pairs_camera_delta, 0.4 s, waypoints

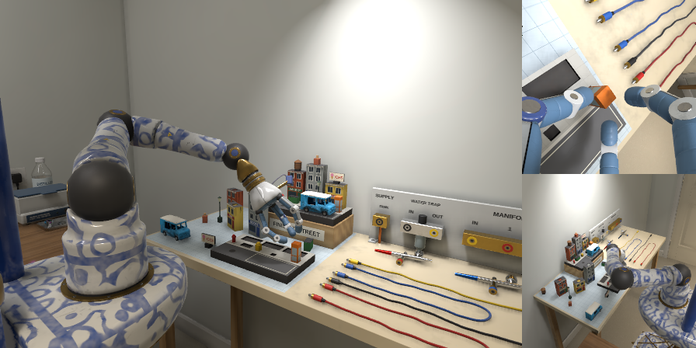R 76 152 843, 58 80 -17, -18 -7 -98, 35, tips 0 -26 147, 22 13 146, -22 13 147. Base. Camera 1206, 1 -98 -19

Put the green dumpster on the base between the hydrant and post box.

position x=+5 y=-10 z=+22 rotation rx=+14.2 ry=-0.3 rz=+4.5 grip=+1 thumb thumb_x=+0 thumb_y=+0 thumb_z=+0 index index_x=+0 index_y=+0 index_z=+0 middle middle_x=+0 middle_y=+1 middle_z=+0 | base forward=+0 left=+0 turn_left=+0.0
